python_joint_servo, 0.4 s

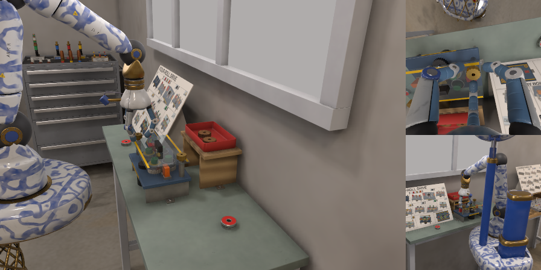R joints -41 3 -9 122 1 55 -44, 352 180 131, 0 1 -100, 26 97 1, 40, tips 0 -28 146, 24 14 146, -24 14 146. Torso joints 494. Base. Camera 567 -746 502, -1 93 -37, 100 2 2
arm.servo_j([-0.710, 0.057, -0.163, 2.124, 0.015, 0.955, -0.769])
arm.gripper.move(0.040)
arm.move_thumb(0.000, -0.028, 0.146)
arm.move_index(0.024, 0.014, 0.146)
arm.move_middle(-0.024, 0.014, 0.146)
torso.move(0.494)
base.move(0.000, 0.000, 0.000)

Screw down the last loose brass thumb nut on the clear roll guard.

arm.servo_j([-0.657, 0.056, -0.108, 2.127, 0.011, 0.951, -1.721])
arm.move_index(0.025, 0.014, 0.146)
arm.move_middle(-0.025, 0.014, 0.146)
